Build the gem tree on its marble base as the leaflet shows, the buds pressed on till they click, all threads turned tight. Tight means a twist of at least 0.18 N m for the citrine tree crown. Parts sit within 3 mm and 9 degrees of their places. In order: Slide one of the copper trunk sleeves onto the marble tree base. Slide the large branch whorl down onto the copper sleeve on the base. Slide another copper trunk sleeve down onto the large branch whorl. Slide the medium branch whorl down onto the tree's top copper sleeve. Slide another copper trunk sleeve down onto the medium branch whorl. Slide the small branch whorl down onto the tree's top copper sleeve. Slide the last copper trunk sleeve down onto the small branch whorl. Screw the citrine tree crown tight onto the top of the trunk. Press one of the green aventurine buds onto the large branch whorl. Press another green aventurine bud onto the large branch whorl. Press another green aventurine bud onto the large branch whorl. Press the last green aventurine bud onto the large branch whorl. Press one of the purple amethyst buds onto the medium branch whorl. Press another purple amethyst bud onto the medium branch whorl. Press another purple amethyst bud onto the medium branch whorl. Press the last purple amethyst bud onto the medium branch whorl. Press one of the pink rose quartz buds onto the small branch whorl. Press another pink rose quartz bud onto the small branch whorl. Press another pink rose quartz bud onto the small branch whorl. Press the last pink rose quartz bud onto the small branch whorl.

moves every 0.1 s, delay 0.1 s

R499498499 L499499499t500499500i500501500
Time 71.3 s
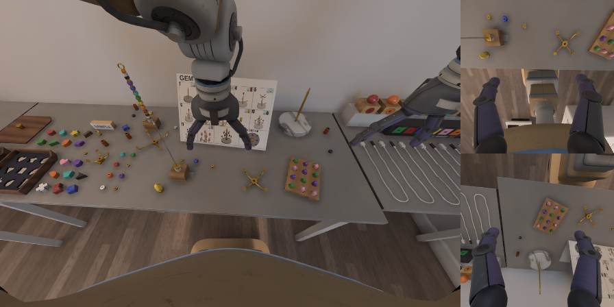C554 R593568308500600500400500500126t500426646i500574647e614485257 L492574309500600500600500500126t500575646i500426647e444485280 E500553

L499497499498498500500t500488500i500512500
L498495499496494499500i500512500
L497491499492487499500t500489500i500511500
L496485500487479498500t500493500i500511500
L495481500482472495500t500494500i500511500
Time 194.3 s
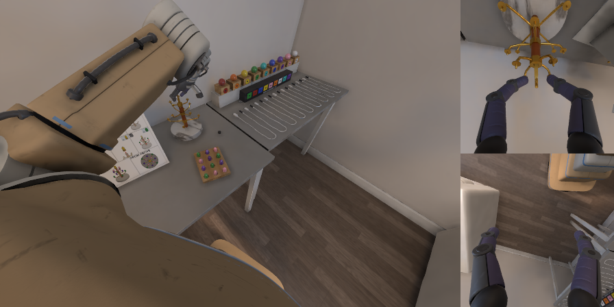C551 R621570245500600500415500553126t500426646i500574647e612486190 L441589409446577534447500415032t500525646i500476647e476517326 E532550

L502478473
L494482463500501500500
L485486455500501499500
L478490452499500499500
L473493452
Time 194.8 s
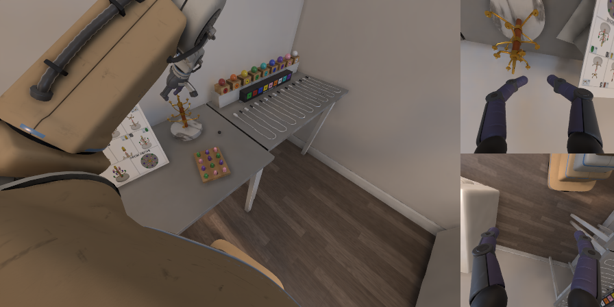C551 R621570245500600500415500553126t500426646i500574647e612486191 L435580387447577535446501416032t500525646i500476647e484501312 E532550

L468497454499497500500e500481483
L464501457499495500500
L460506460499493500500
L457509463499491500500
L457511465500491501500
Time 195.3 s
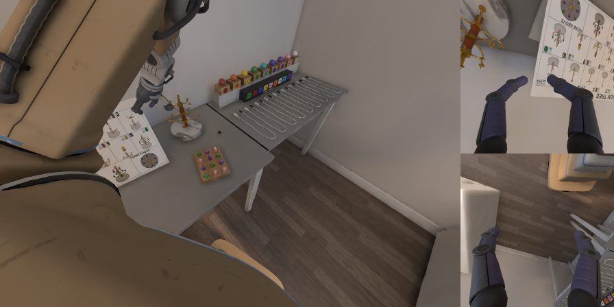C551 R621569245500600500415500553126t500426646i500574647e612486191 L414583365444577529455501411032t500525646i500476647e482494308 E532550

L456511465500491501500
L456510464500491501500e482501516
L456510464500491500500
L456510465500491500500
L457511466500491501500
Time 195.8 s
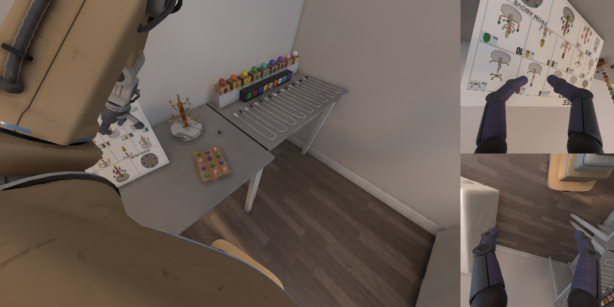C551 R621570245500600500415500553126t500426646i500574647e612486191 L393588348440577520469501405032t500525646i500476647e471494317 E532550

L457510465500491501500e470507521
L457510464500491501500e464506520
L456511463500491501500e459508519
L457511464500492501500
L458510463500494500500
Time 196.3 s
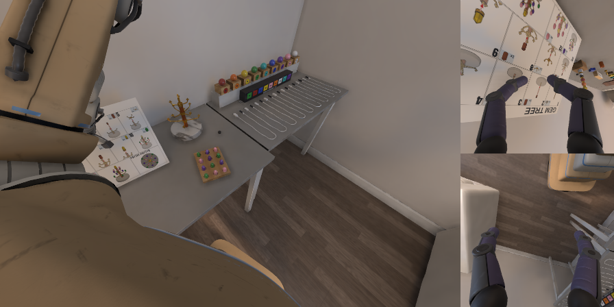C551 R621570245500600500415500553126t500426646i500574647e612486191 L370595329436576510485500401032t500525646i500476647e450498327 E532550

L459510462500495500500
L459511461500495500500
L460511461500495500500e447510499
L460511461500495501500e446511493
L460510462500495501500
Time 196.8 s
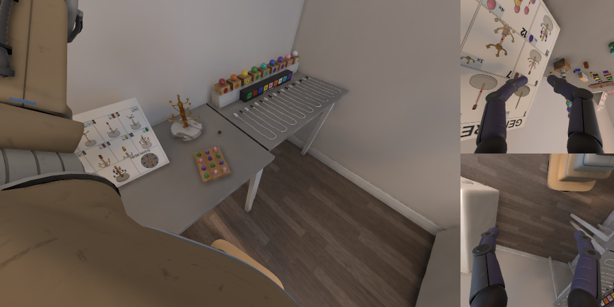C551 R621569245500600500415500553126t500426646i500574647e612486191 L346602306435576503495500400032t500525646i500476647e421504328 E532550

L461510461500495500500
L461511461500495500500
L461511462500495500500
L461510461500496500500
L461511461500497501500
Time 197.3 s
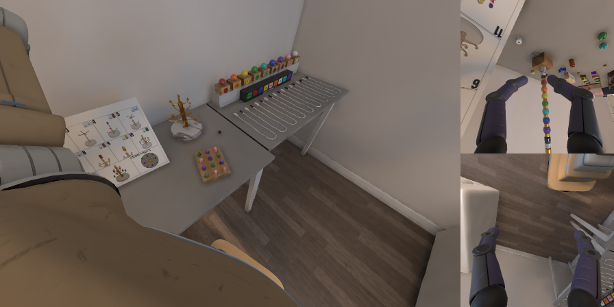C551 R621569245500600500415500553126t500426646i500574647e613486191 L324609285436576497504500400032t500525646i500476647e397515320 E532550

L460513461500498501500
L462516463
L462518463501501500500
L461520463501503500500
L463520464501504501500
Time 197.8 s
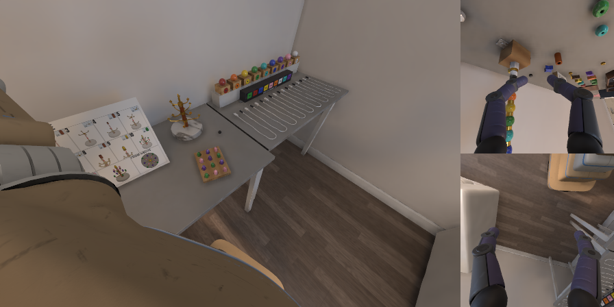C551 R621569245500600500415500553126t500426646i500574647e613486192 L302620265436577498502500400032t500525646i500476647e379534305 E532550

L467519467500504501500
L472516473500503500500
L480511481
L487505488501501501500
L494501494
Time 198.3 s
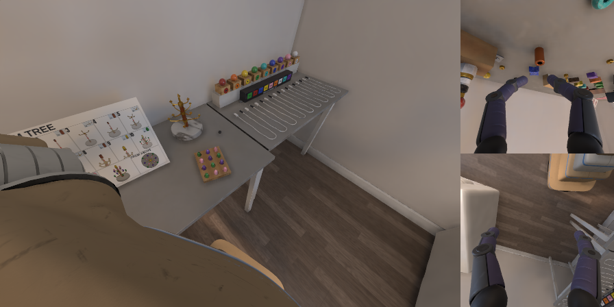C551 R621569245500600500415500553126t500426646i500574647e613486192 L291627255436577501498500400032t500525646i500476647e372548288 E532550

hold
hold
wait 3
L501498500
hold
hold
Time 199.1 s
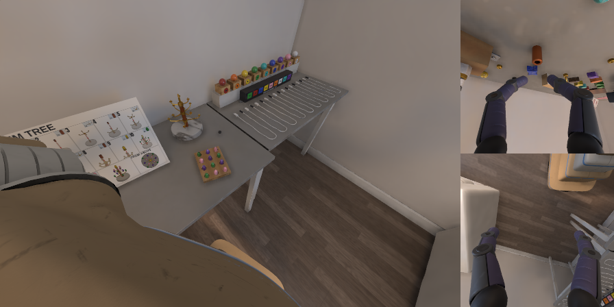C551 R621569245500600500415500553126t500426646i500574647e613486192 L291627255436577501498500400032t500525646i500476647e372548288 E532550

hold
L501502498
L501507498
L501513498
L502517498
L502518498
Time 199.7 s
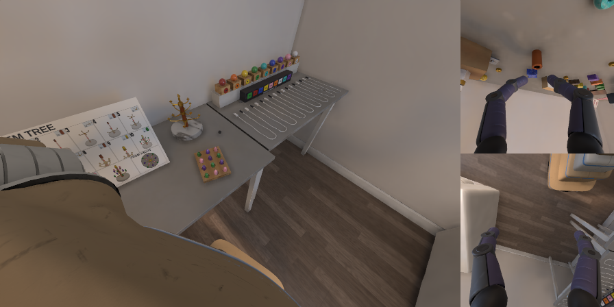C551 R621569245500600500415500553126t500426646i500574647e613486192 L291632255436577502498500400032t500525646i500476647e372551286 E532550

L501516498
L501511499
L501506499
hold
hold
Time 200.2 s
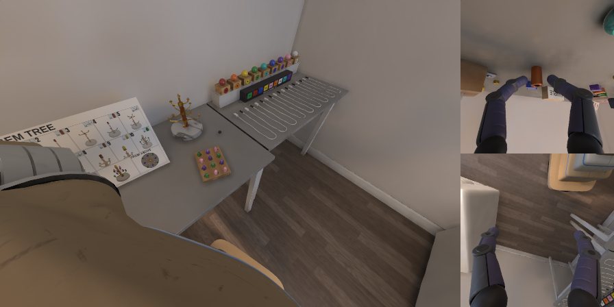C551 R621569245500600500415500553126t500426646i500574647e613486192 L292638254436577502498500400032t500525646i500476647e372554284 E532550

L500499499
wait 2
Lt500495500i500505500
hold
Lt500495500i500505500
Lt500495500i500505500
